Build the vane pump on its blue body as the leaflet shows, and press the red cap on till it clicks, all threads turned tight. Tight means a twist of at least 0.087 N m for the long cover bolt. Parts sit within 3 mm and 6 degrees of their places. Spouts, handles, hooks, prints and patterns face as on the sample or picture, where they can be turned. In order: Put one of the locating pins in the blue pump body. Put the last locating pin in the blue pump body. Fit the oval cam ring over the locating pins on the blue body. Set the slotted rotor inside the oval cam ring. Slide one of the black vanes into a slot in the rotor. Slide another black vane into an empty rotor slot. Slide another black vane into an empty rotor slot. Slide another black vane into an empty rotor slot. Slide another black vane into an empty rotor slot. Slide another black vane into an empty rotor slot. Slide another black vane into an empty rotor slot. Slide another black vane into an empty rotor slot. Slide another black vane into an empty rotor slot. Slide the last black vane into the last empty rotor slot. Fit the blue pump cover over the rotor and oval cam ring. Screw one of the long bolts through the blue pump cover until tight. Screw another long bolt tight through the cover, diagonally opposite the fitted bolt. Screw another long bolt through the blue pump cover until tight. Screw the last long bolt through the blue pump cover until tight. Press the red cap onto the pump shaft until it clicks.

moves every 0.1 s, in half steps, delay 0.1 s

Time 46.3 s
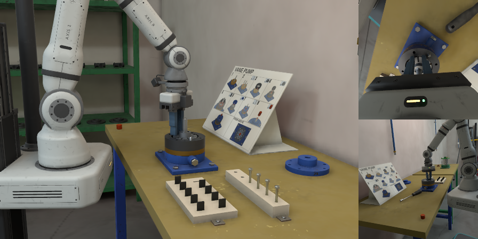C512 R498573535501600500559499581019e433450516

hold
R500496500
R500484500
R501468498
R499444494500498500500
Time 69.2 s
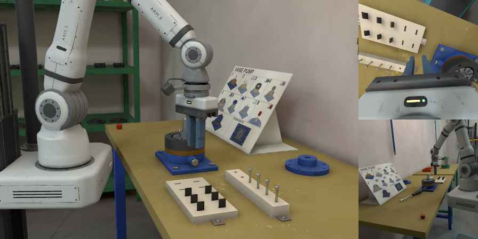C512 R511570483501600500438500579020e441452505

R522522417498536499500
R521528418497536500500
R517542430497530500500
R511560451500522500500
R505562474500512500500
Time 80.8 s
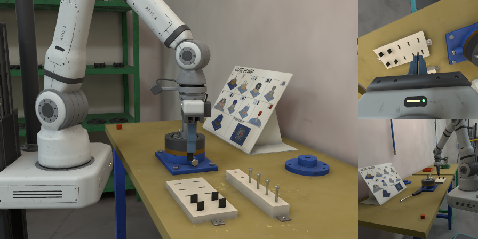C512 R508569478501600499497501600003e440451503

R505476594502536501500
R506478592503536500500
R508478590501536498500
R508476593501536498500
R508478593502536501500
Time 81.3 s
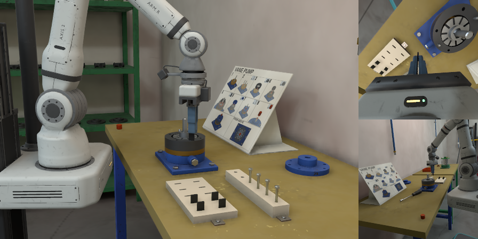C512 R510563503501600499531501595003e433450510

R507486588502536501500
R506508572501530498500
R505528554501522498500
R503536530502512501500
R502534511
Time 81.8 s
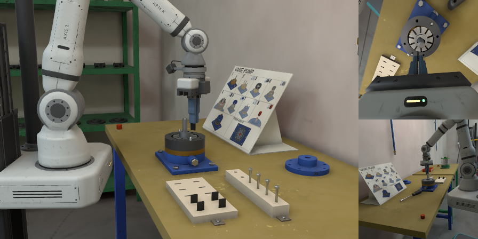C512 R511561522501600499556500583003e435450514

R500520503
hold
hold
hold
R500502500
R500504500
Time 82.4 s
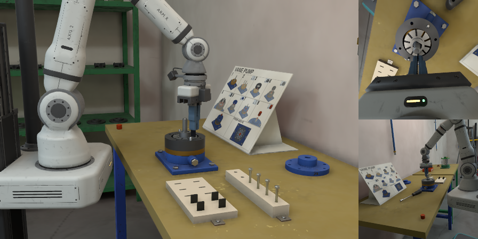C512 R511567525501600500558500581003e438451515

R500508500
R500510500
R500516500
R500520500
R500520500
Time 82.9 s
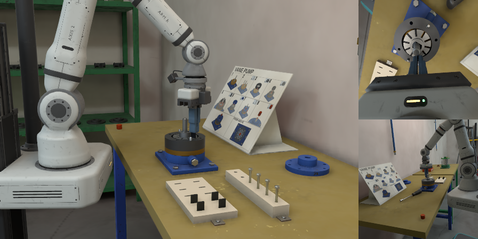C512 R511570525501600500558500581003e440451515

R500516500
R498510499
hold
R500500500
hold
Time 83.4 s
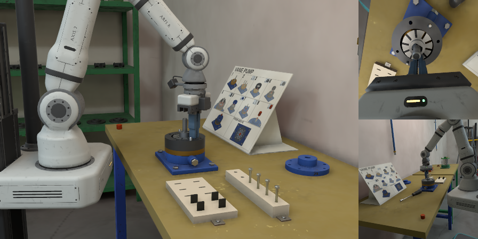C512 R511573525501600500558500581003e443452515

R500498500500500500517
hold
hold
hold
hold
hold
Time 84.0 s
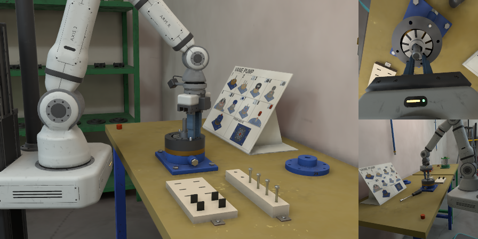C512 R511573525501600500558500581020e443452515

R500496500
R500484500
R501468496
R502454481500494500500
R504452461500486500500
R509474434500476500500
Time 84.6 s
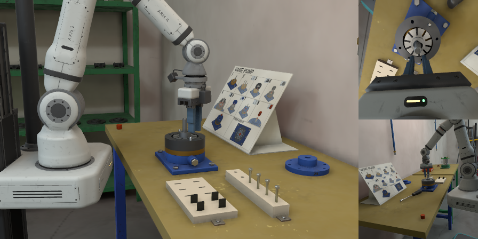C512 R511567523501600500557500582020e438451514

R513498412500468500500
R516514402500464500500
R514518398500462500500
R514518398498462499500
R515520396497462500500
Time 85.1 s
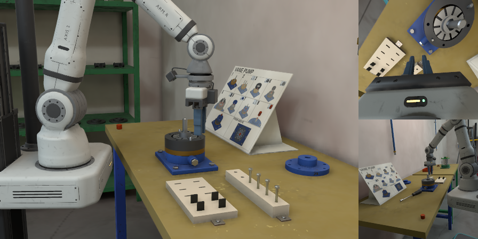C512 R515566501501600501531499595020e440451509

R515520396497462500500
R515520396500462500500
R513520395500462500500
R515520396498462499500
R515524399497462500500
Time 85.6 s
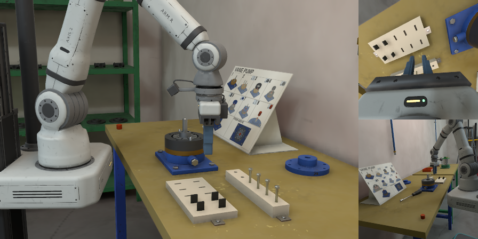C512 R518571473501600501496499600020e450455499

R513532405497464500500
R511550428498474499500
R506564455498484499500
R503558480
R502542494
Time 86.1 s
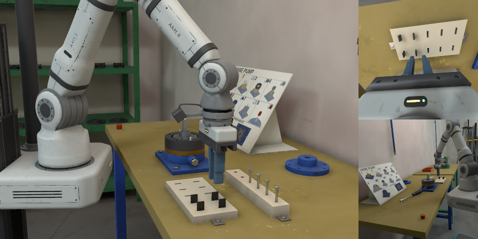C512 R521582452501600500470500595020e460462487

R500520500
hold
hold
R499500502500498500480
hold
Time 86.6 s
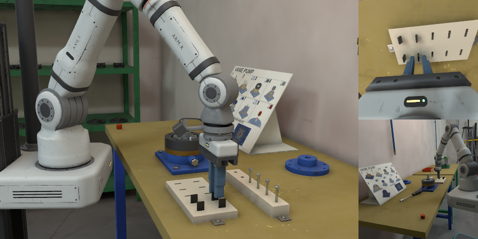C512 R522587451501600499469501595020e463464485

R500500500500500500500
hold
hold
hold
hold
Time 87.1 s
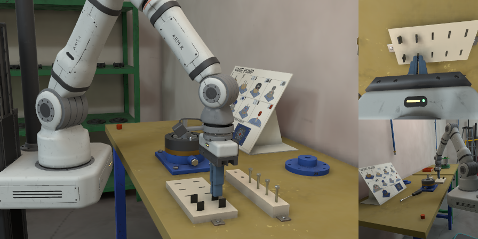C512 R522588451501600499469501595003e463464485

hold
R500482500
R500464503
R498442516500502500500
R495432536500504500500
R493440567500508500500
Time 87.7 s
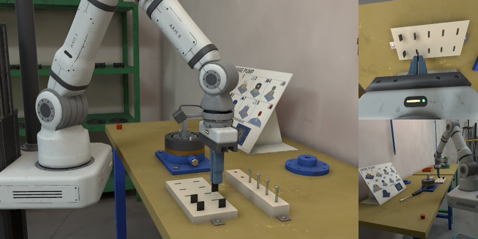C512 R521579453501600499470501595003e459461487

R490458590502510501500
R489470602502512501500
R487474605502512501500
R487476608500512500500
R487476608500512500500
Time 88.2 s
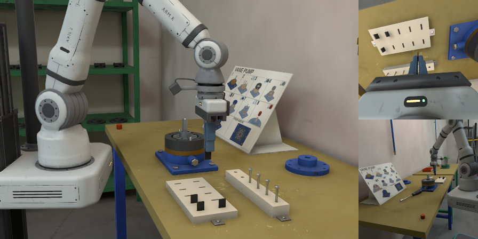C512 R519568478501600499479501598003e448454500

R487476608503512500500
R488476606503512500500
R488478606502512501500
R490478607502514501500
R490478607502514501500
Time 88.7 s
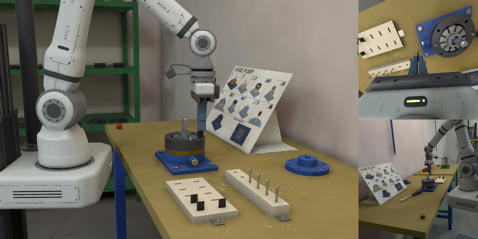C512 R515562507501600499490501600003e439451510

R489482602501512498500
R492506584501508498500
R495528561502506501500
R498538533502504501500
R499534514
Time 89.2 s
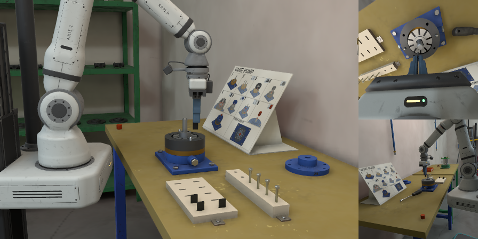C512 R513563529500600500499500600003e437450515

R498520503
hold
hold
R500500500
hold
R502502501
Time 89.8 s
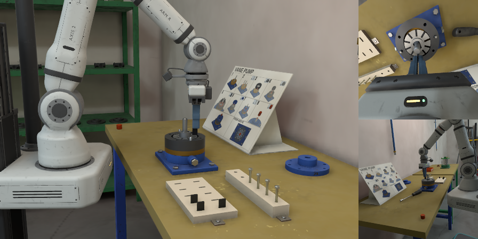C512 R513567530501600500500500600003e440451516

R500504500
R500506500
R500510500
R500516500
R500520500
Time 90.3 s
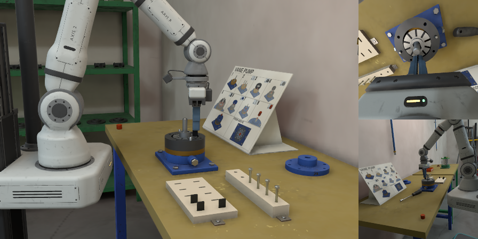C512 R513569530501600500500500600003e441451516

R500520500
R500518500
R500510500
hold
hold
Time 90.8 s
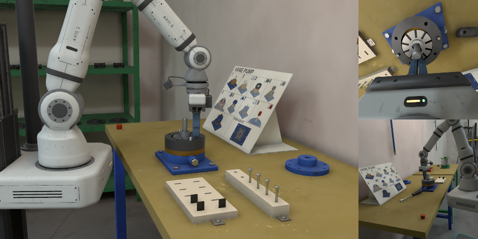C512 R513573530501600500500500600003e444452517

R500500500500500500517
hold
R500498500
hold
hold
hold
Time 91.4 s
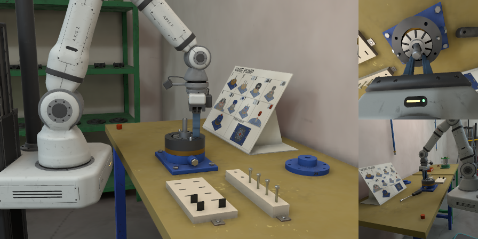C512 R513573530501600500500500600020e444452517

R500498500
R500486500
R500470497
R498456483500498500500
R498452466500496500500
R498470439500494500500
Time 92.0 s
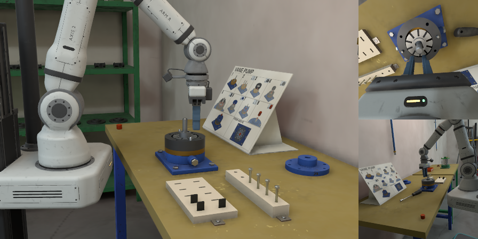C512 R513566528501600500498500600020e440451516

R498492416500490500500
R496508402500490500500
R495516399500490500500
R495518396499488502500
R496518395497488500500
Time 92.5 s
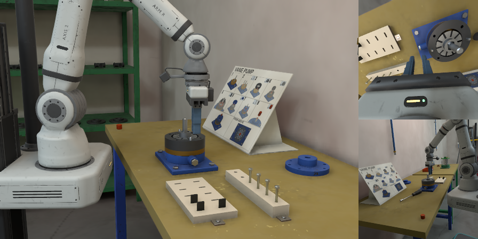C512 R512565507501600501491499600020e437450510

R496518398498488499500
R496516398498490499500
R498518396497490500500
R496518395499488502500
R495518396500488500500
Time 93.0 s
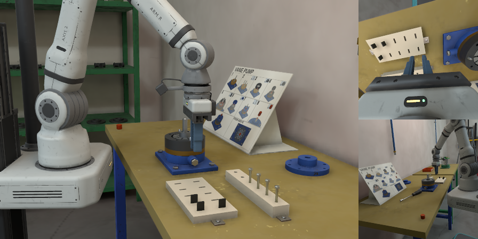C512 R511570476501600500480500598020e442452503

R496518398498488499500
R497524400497490500500
R498534409497490500500
R497550433
R497562460498496499500
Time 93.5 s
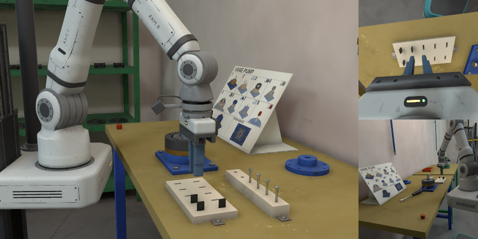C512 R510577450501600500470500595020e450456490

R500556483
R501538496
R500518500
R499506502
hold
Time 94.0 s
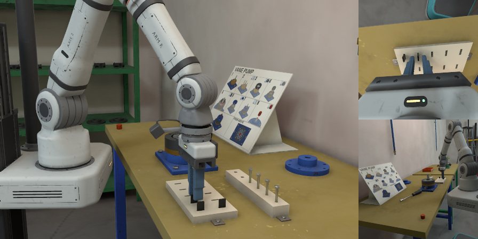C512 R510587447501600499469501595020e457461484

hold
R500498500500500500480
hold
hold
R500500500
hold
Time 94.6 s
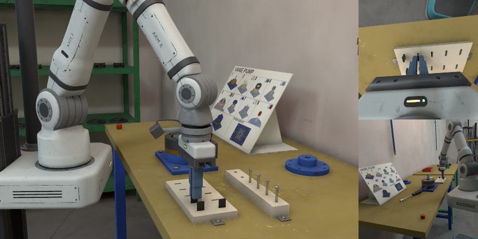C512 R510587447501600499469501595004e457461484

hold
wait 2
R500484500
R500464503
R500440517500498500500
R500428537500496500500
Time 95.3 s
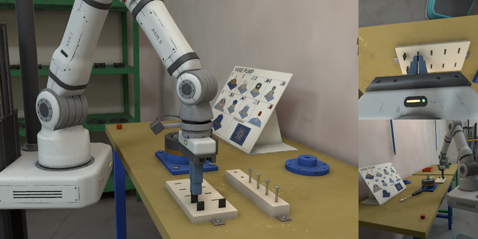C512 R510584447501600499469501595003e455460485

R500434567502492501500
R502450591502490501500
R504462602500490500500
R503466607500490500500
R502466608502488501500
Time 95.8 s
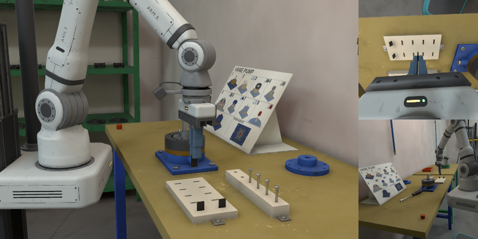C512 R510569466501600499463501593003e443453499

R503466607502488501500
R503466607503488500500
R503466607503490500500
R503468607501490498500
R503468607500488500500
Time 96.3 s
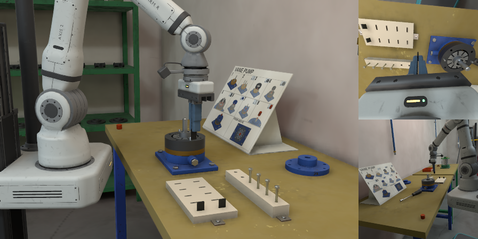C512 R511560492501600499454501589003e433450509

R502468608502488501500
R504472608502490501500
R505490604503490500500
R504514595503490500500
R502546571503492500500
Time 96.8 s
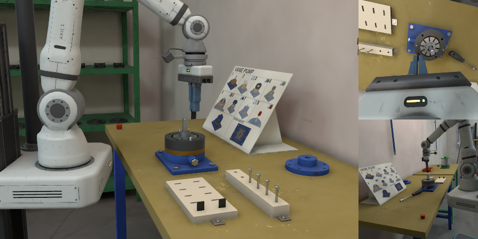C512 R511552521501600499445501584003e429449513

R503568547500494500500
R502564524
R500546510
R499522502
hold
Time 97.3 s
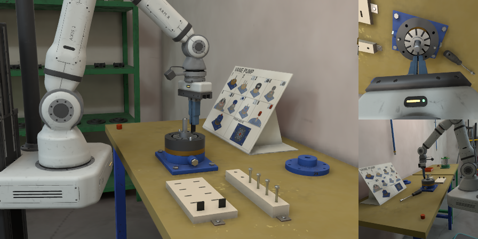C512 R511566535501600500441501581003e439451517

hold
R498502499
R498504499
R500508500
R501512498
R500516500
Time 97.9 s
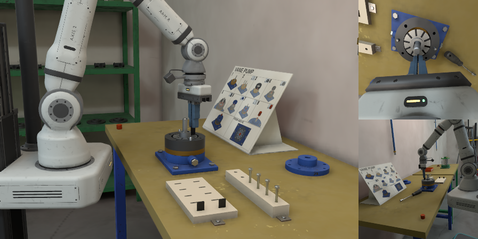C512 R511568535501600500441501581003e440451517

R500518500
R500520500
R500518500
R500510500
hold
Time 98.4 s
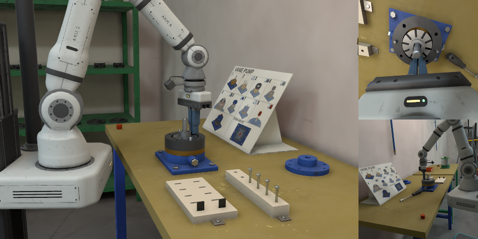C512 R511573535501600500441501581003e443452518

hold
R500498500500500500517
hold
hold
hold
hold
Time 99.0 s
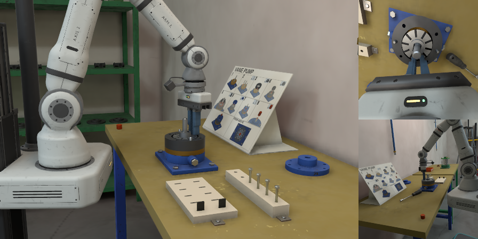C512 R511573535501600500441501581014e443452518

hold
R500496500
R500482500
R501462498
R502436491
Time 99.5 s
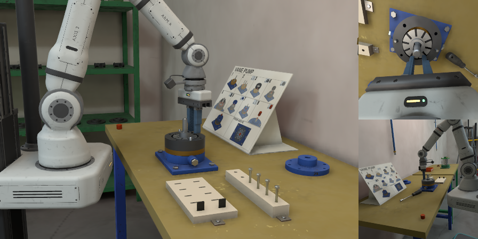C512 R511570535501600500441501581020e442452518

R502414481500502500500
R505410459500504500500
R509422437500506500500
R513452412502508501500
R514482398500510500500
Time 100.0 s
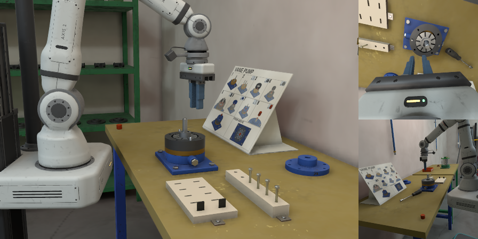C512 R513551527502600500443501582020e430449514

R516510392499512502500
R514528394499510502500
R516538395498510499500
R514540394498510499500
R514542394497510500500
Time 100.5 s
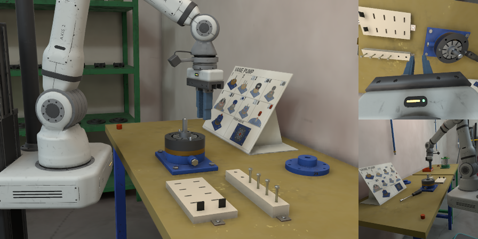C512 R517554496501600501452500588020e435450509

R516542395497510500500
R516542395498510499500
R516540395500510500500
R516542395499510502500
R516544395497510500500
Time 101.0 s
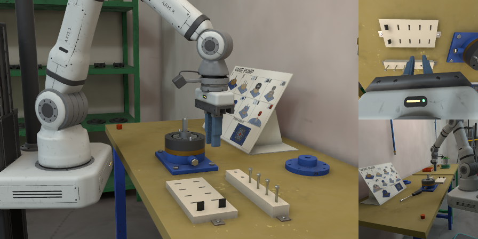C512 R521565467501600501460500592020e448454499

R515546396498510499500
R514550401498510499500
R512564424498508499500
R507576453
R504566478497502500500
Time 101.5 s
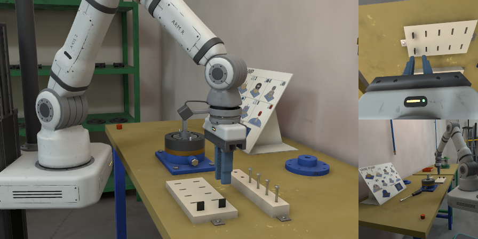C512 R524579443501600500468500595020e460463484

R502546494
R500522500
hold
R500500500
hold
R500500500500500500480
hold
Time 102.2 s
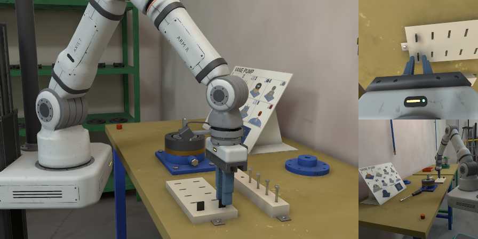C512 R525587441501600499469501595020e466467480

hold
hold
hold
hold
hold
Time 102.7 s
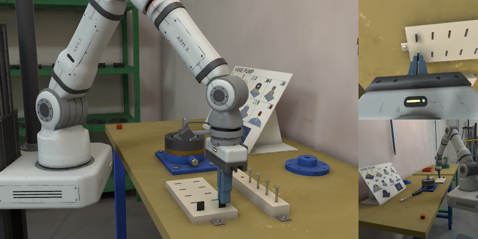C512 R525587441501600499469501595003e466467480

hold
R500482500
R500462503
R496438515500496500500
R493426532500490500500
R487428560500484500500
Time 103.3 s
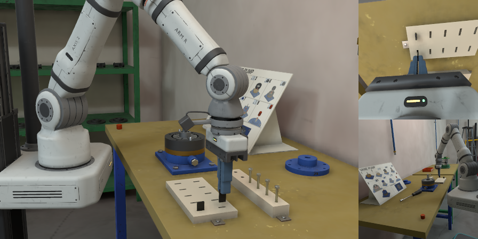C512 R525580442501600499468501595003e462464483

R485440584502478501500
R482448594502474501500
R483452597502472501500
R482454598502472501500
R482456598500472500500
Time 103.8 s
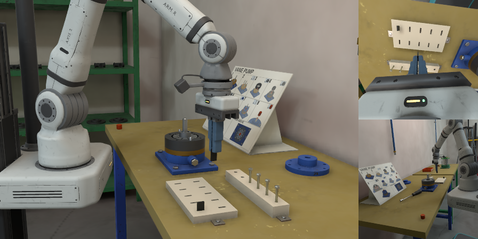C512 R521565461501600499451501587003e449455497

R483456597501472498500
R483454597503472500500
R482454598502472501500
R483454600502472501500
R483454600502472501500
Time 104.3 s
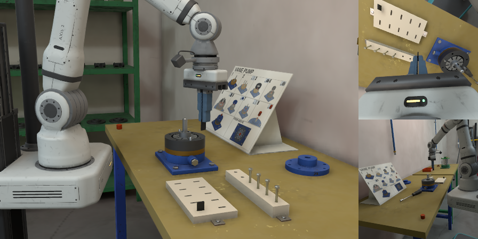C512 R516552490501600499428501570003e434450508

R484458598502472501500
R483464600502472501500
R484472602500472500500
R482494604500472500500
R483520600502472501500
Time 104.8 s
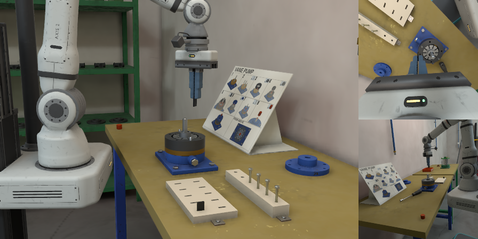C512 R511541517501600499413501549003e424449512

R486552582502476501500
R491578563503482500500
R495592541503490500500
R496590522500494500500
R498570509
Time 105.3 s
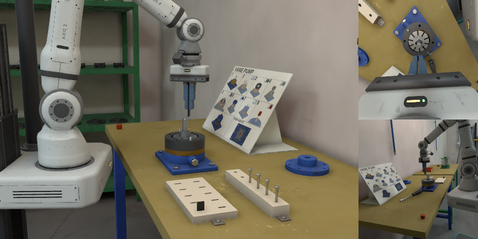C512 R508556537501600500405501532003e430449515

R498544503
R500520500
R500506500
hold
hold
